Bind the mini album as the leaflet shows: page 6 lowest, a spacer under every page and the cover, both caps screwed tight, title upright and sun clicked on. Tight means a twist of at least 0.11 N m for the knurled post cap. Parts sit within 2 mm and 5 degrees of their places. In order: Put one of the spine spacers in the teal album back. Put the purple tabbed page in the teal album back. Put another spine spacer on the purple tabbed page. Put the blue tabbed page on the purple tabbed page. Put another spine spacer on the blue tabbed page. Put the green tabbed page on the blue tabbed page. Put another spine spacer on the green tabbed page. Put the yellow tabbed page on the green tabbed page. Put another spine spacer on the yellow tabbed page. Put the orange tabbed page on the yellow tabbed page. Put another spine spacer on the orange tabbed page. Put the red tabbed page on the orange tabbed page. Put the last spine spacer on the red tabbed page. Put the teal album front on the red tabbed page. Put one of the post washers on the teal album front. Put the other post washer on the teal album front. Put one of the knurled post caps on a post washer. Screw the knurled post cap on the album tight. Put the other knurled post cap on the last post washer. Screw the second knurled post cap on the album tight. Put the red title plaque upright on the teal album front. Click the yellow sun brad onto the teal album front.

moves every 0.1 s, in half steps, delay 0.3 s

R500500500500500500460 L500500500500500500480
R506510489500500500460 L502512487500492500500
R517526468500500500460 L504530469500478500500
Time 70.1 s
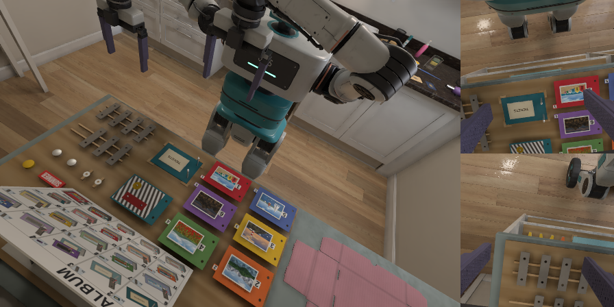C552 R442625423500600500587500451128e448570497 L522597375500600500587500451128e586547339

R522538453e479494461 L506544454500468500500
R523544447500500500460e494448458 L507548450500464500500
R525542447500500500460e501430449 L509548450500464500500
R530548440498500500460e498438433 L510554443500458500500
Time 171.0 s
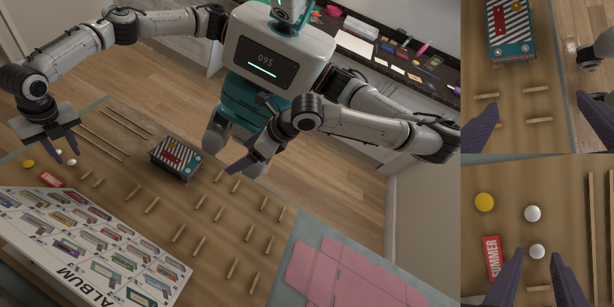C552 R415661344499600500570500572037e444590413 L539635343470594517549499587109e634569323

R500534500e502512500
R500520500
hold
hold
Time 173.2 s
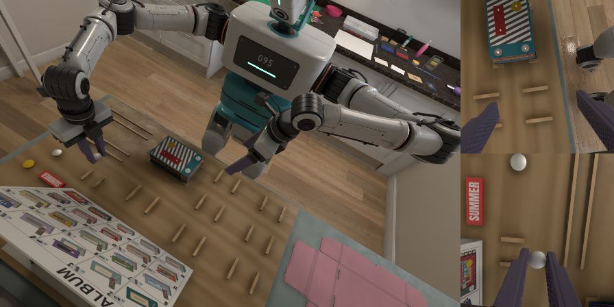C552 R442655343499600500552501586024e442585418 L539635343470594517549499587109e634569323

R604488499500474498500
R604488499502474500500
R606488499502472500500e526484465
R606490499500474498500
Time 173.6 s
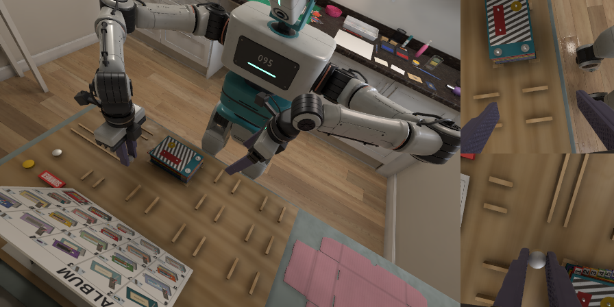C552 R462653343499600500536501593024e443584416 L539635343470594517549499587109e633569323

R604488499500474498500
R602488500502474498500
R597490498502476500500
R577492498500480500500
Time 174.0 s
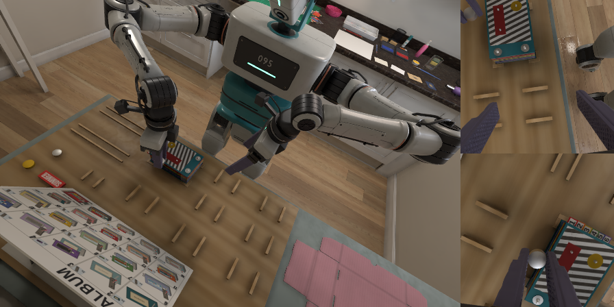C552 R487650342499600500514500599024e450581407 L539635343470594517549499587109e634569323

R553494500500486498500
R527498501500494498500
R508500501
hold
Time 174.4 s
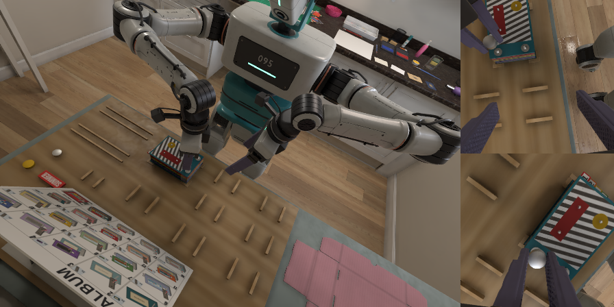C552 R504648342499600500499500600024e457581399 L539635343470594517549499587109e633569323

hold
R493516497e496502503
R489530496e494510503
R489532496e494512503
R493526497498500500500
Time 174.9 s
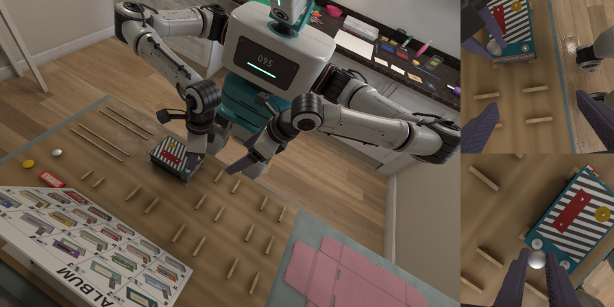C552 R505648342500600500499500600024e457581399 L539635343470594517549499587109e634569323

R498520500
R498516500500508500500
R498508500500546500500
R500502500500586500500
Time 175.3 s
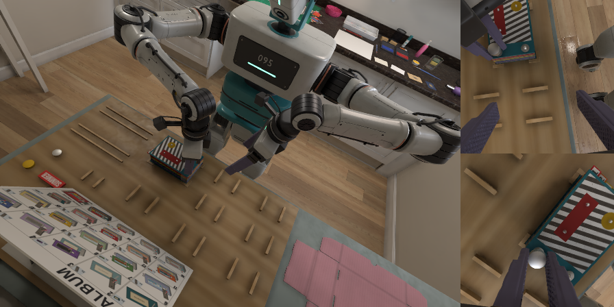C552 R503655341500600500499500600024e456583399 L539635343470594517549499587109e634569323

R500502500500606500500e502490500
R500502500500610500500
R500502498500610500500
R500502498500612500500
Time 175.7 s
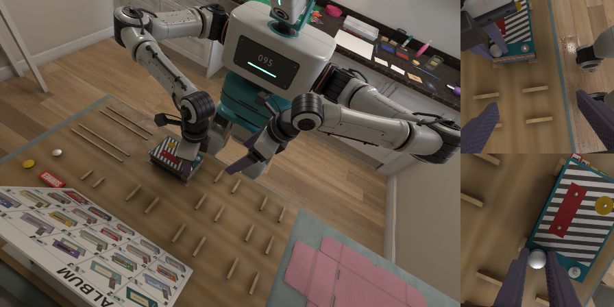C552 R503657341500600500531500595024e456584399 L539635343470594517549499587109e634569323

R500502500500612500500e500488502
R500502500498610500500
R500502500500610500500
R500502498500610500500
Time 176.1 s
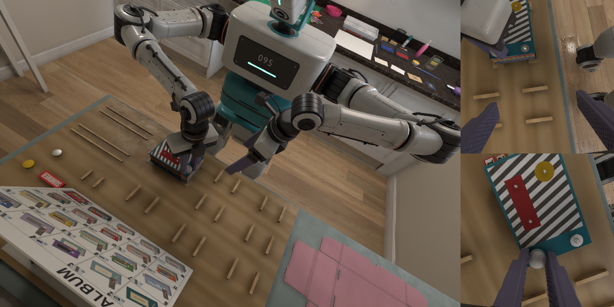C552 R503657341500600500595500531024e456582399 L539635343470594517549499587109e634569323

R500502500500610500500e500490502
R500502500500612500500
R500502500500612500500
R500502500500610500500e502486502
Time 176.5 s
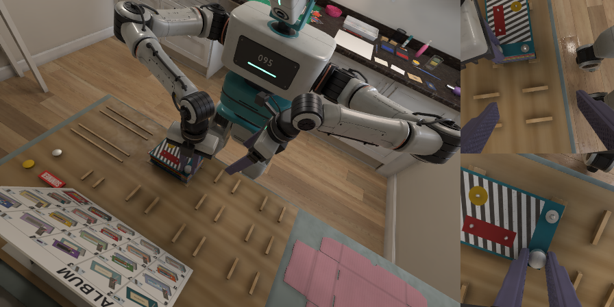C552 R503657341500600500592500460024e456581399 L539635343470594517549499587109e634569323

R500502498500610500500
R500502498500610500500
R500502500498610500500
R500502500498604500514e502486502
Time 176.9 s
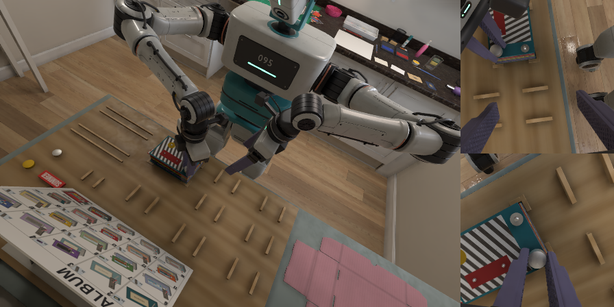C552 R503657341500600500522500403024e457578399 L539635343470594517549499587109e634569323

R500502500500568500507
R500502498500526500500
R500502498500506500500
hold
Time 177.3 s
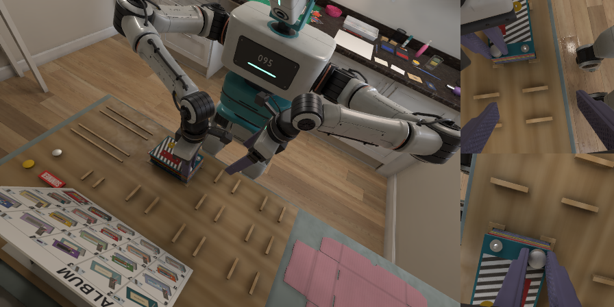C552 R503657341500600500448500415024e458575399 L539635343470594517549499587109e634569323

hold
hold
hold
R500498500500454500500
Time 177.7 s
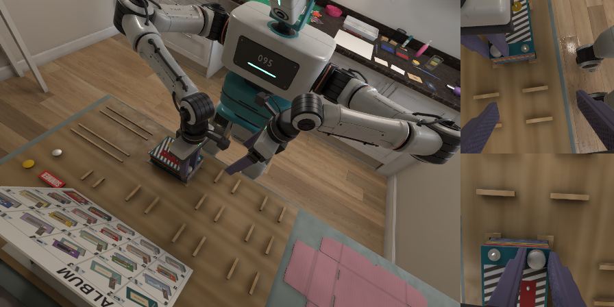C552 R503657341500600500443500418031e458576399 L539635343470594517549499587109e634569323

R500498500500408500500
R500500502500390500500e496510501
R500502500500388500500
R500500500500388500500
R500500500500390500500e498508500
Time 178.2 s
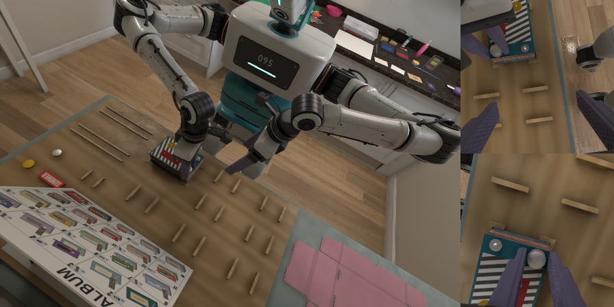C552 R503657341500600500473500404031e457577399 L539635343470594517549499587109e634569323

R500500500500390500500
R500500500500390500500
R500502500500390500500e500506498
R500500500500388500500
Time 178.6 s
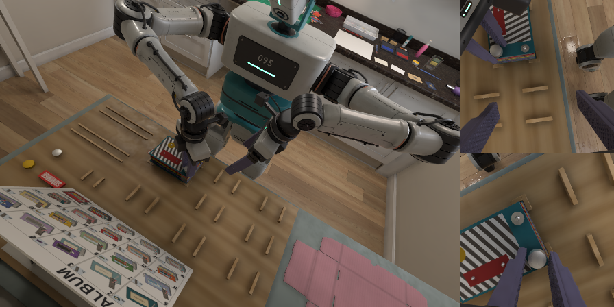C552 R503657341500600500553500416031e457579399 L539635343470594517549499587109e634569323

R500500500500388502500
R500502500500390502500
R500500500500390500500e500502500
R500500500500390500500
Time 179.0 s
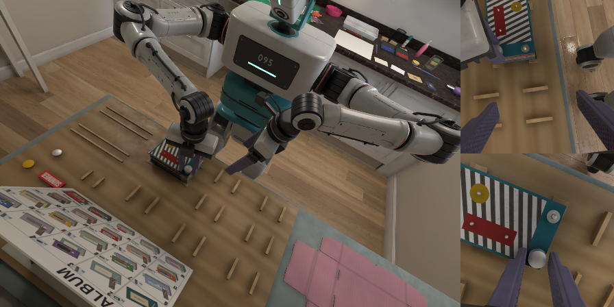C552 R503657341500600500600500493031e456582399 L539635343470594517549499587109e633569323

R500500500500390500500
R500500500500390500500
R498500500500390500500e502502498
R500500500500388500500
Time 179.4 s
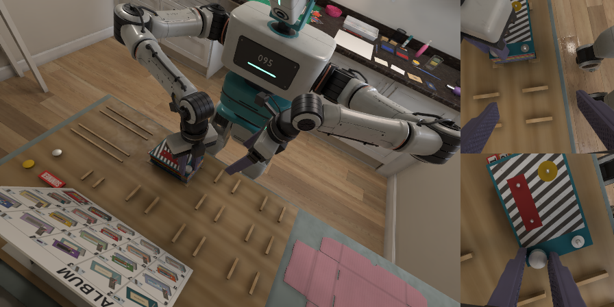C552 R503657341500600500572500569031e456583399 L539635343470594517549499587109e634569323

R500500500500388500500
R500500500500390500500e502504498
R500500500500390500500
R500500500498390500500
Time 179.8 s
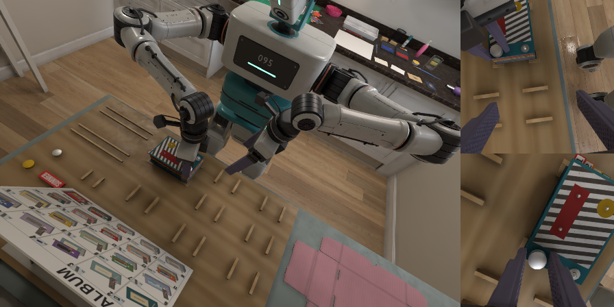C552 R503657341500600500508500600031e456584399 L539635343470594517549499587109e634569323

R500500500500390500500e500502500
R500500500500390500500
R500500500500388500500
R500500500500388500500e500502500
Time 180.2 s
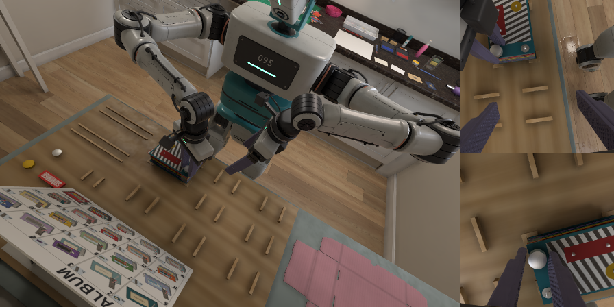C552 R503657341500600500432500573031e456586399 L539635343470594517549499587109e634569323

R500500500500390500500
R500500500500398500469
R500500500500434500500
R500500500500472500500
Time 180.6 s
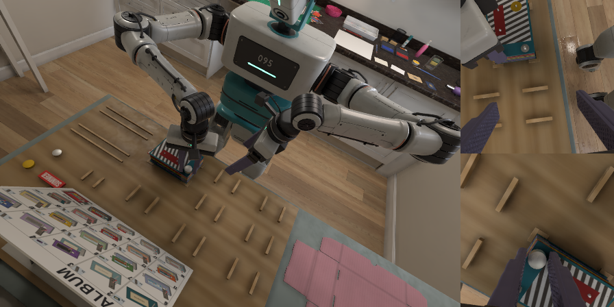C552 R503657341500600500401500488031e456586399 L539635343470594517549499587109e634569323

hold
hold
hold
hold
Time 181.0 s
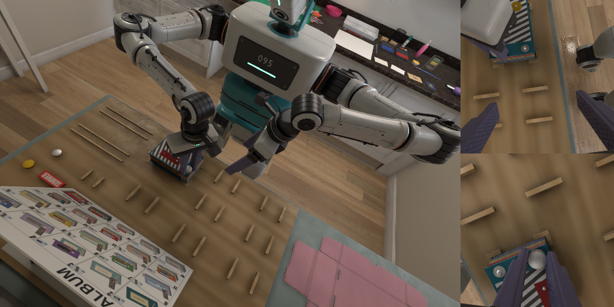C552 R503657341500600500414500450024e456587399 L539635343470594517549499587109e634569323

hold
R500500500500546500500e498494502
R500500500500594500500
R500500500500610500500
R500500500500610500500e498494502
R500500500500612500500
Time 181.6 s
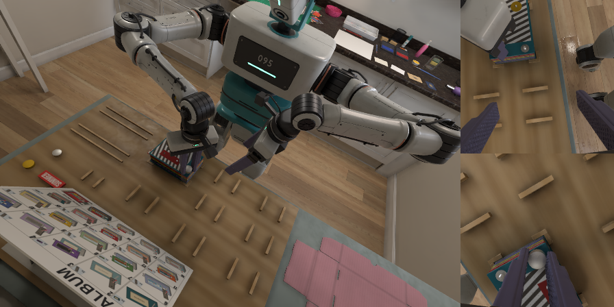C552 R503657341500600500404500471024e456587399 L539635343470594517549499587109e634569323

R500500500500612500500
R500500500500610500500e502490500
R500500500500610500500
R500500500500612500500
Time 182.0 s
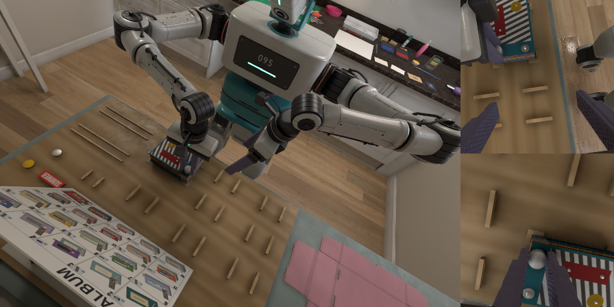C552 R503657341500600500420500560024e456586399 L539635343470594517549499587109e634569323

R500500500500612500500
R500500500500612500500e500494500
R500500500500610500500
R500500500500610500500e502488500
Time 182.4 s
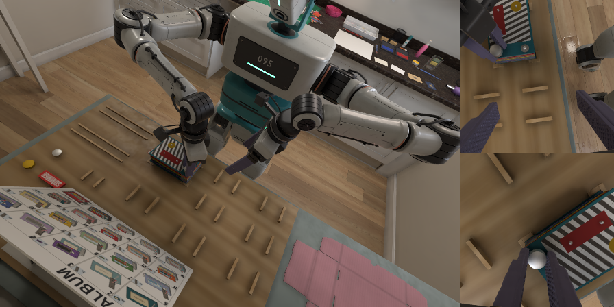C552 R503657341500600500491500600024e456585399 L539635343470594517549499587109e634569323

R500500500500612500500
R500500500500612502500
R500500500500610500500
R500500498500610500500e502490500
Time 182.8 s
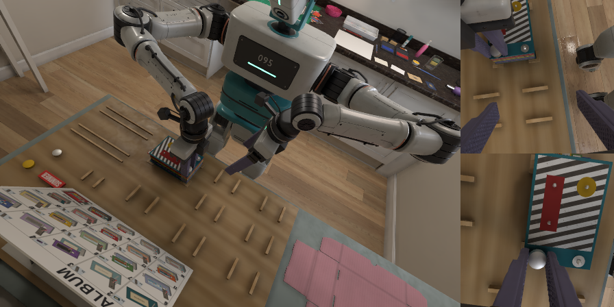C552 R503657341500600500560500580024e456583399 L539635343470594517549499587109e634569323

R500500498500612500500
R500500498500612500500
R500500500500612500500e502492500
R500500500500612500500
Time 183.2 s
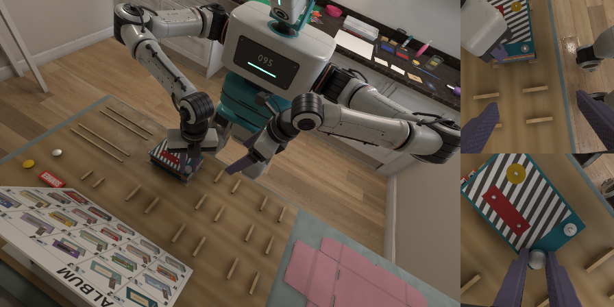C552 R503657341500600500599500510024e456582399 L539635343470594517549499587109e634569323

R500500500500610500500
R500500500500610500500e504486499
R500500500500612500500
R500500500500612500500
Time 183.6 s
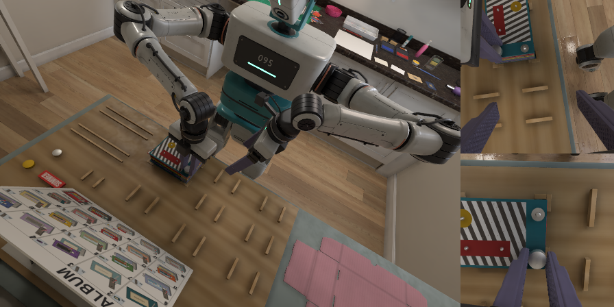C552 R503657341500600500567500425024e456580399 L539635343470594517549499587109e634569323

R500500500500610500500
R500500500500610500500e506482499
R500500500500604500515
R500500500500568500507
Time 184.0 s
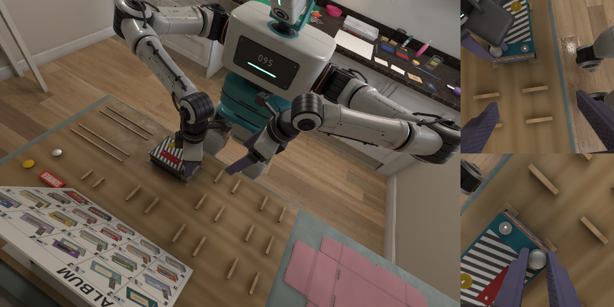C552 R503657341500600500490500401024e457578399 L539635343470594517549499587109e634569323

R500500500500526500500
R500500500500506500500
hold
hold
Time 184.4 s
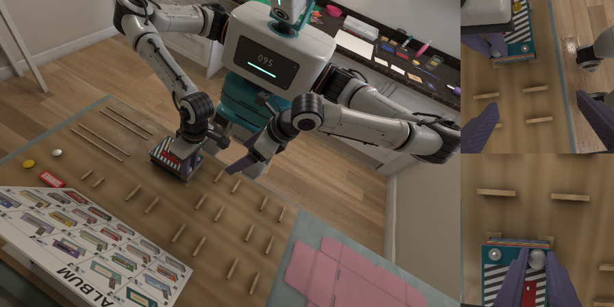C552 R503657341500600500442500418029e458576399 L539635343470594517549499587109e634569323

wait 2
R500500500500454500500
R500500500500406500500
R498500500500390500500e498512498
R500500500500390500500
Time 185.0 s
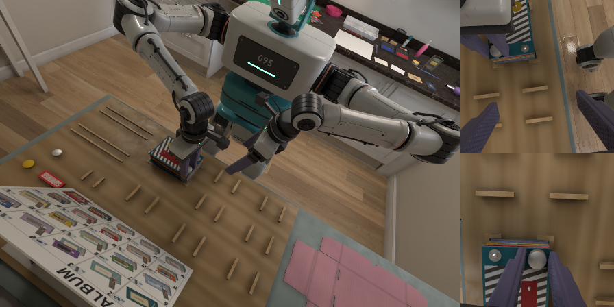C552 R503657341500600500453500412031e457576399 L539635343470594517549499587109e634569323

R500500500500388502500
R500502500500388502500e502506498
R500500500500388500500
R500500500500390500500
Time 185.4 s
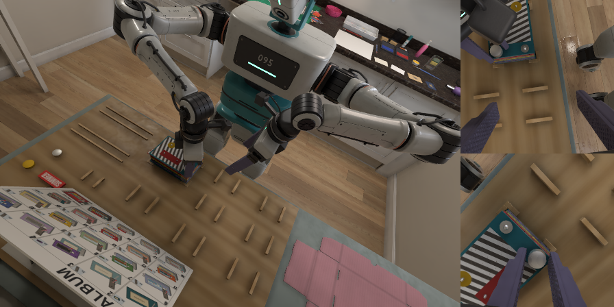C552 R503657341500600500523500403031e457579399 L539635343470594517549499587109e634569323

R500500500500390500500e500508498
R500500500500388500500
R500500500500388500500
R500500500500390500500e502504498
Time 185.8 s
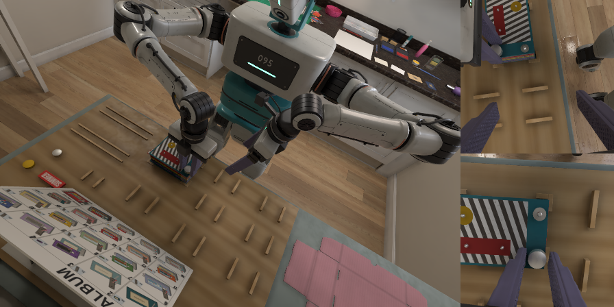C552 R503657341500600500588500452031e456581399 L539635343470594517549499587109e634569323

R500500500500390502500
R500500500500388502500
R500500500500388500500
R500500500500390500500e502504498
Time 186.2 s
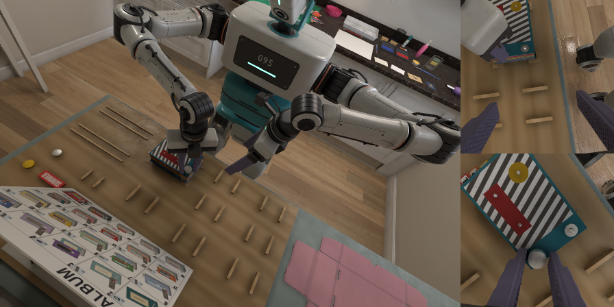C552 R503657341500600500591500543031e456582399 L539635343470594517549499587109e634569323

R500500500500390500500
R500500500500388500500
R500500500500388500500e500500500
R500500500500390500500
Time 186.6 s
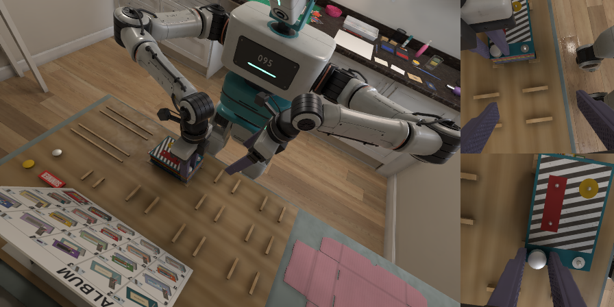C552 R503657341500600500539500592031e456584399 L539635343470594517549499587109e634569323

R500500500500390500500
R500502500500390500500
R500500500500388500500e500502500
R500500500500388500500
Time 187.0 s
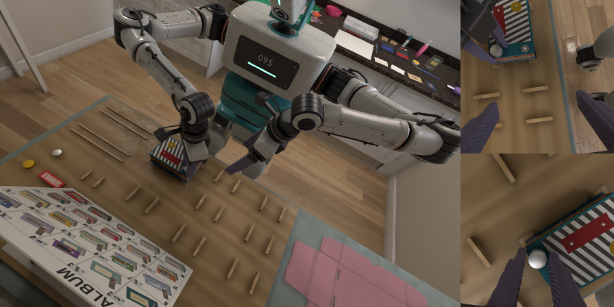C552 R503657341500600500449500586031e456585399 L539635343470594517549499587109e634569323

R500500500500390500500
R500500500500390500500e500500500
R498500500500388500500
R500500500500396500469
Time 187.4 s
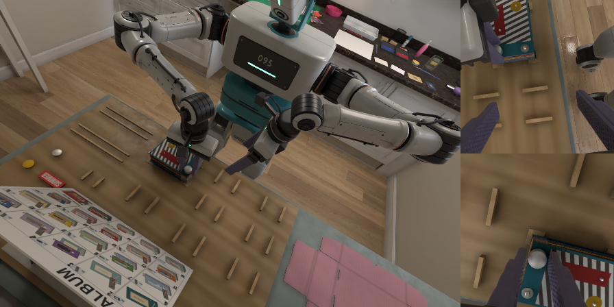C552 R503657341500600500402500519031e456587399 L539635343470594517549499587109e634569323

R500500500500434500500
R500500500500474500500
R500500500500494500500
hold
